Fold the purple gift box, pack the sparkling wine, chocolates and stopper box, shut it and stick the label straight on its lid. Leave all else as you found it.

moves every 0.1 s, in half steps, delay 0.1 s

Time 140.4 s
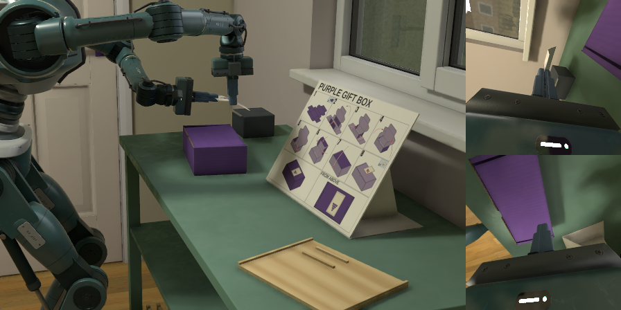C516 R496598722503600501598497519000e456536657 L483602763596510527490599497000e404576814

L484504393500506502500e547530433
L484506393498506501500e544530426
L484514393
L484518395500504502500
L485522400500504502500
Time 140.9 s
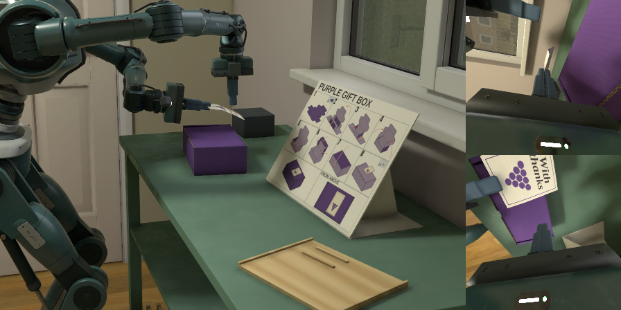C516 R496598722503600501598497519000e456536657 L479604734597513522488599497000e415585793

L486530412500504502500e518528424
L488542446
L489550477
L491546494
L490534498
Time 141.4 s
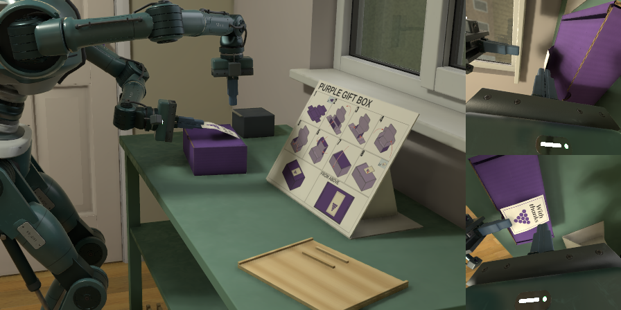C516 R496598722503600501598497519000e456536657 L475614718597514520487599497000e415592781

L494518499
hold
hold
hold
L494500499
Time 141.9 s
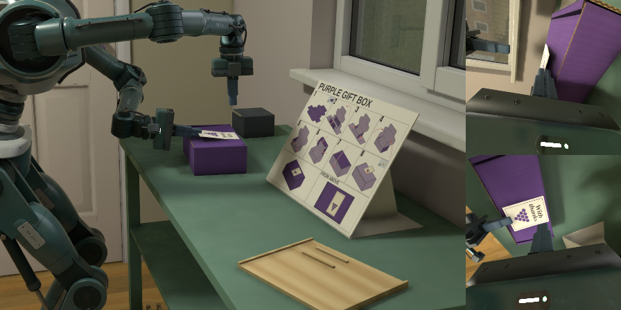C516 R496598722503600501598497519000e456536657 L474618718597514520487599497000e415593780

L486500497500502500500
L489500495
hold
hold
hold
R498520501
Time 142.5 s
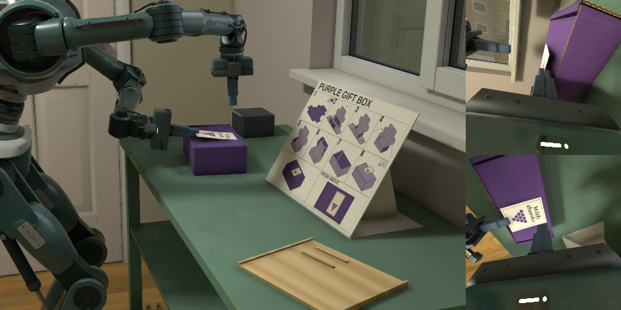C516 R496598722503600501598497519000e456536657 L473618717597514519487599497000e414594780

R497544503e503518507
R495570503498500501500e501528513
R495582503e501538513
R495580503e500540508
R498566501
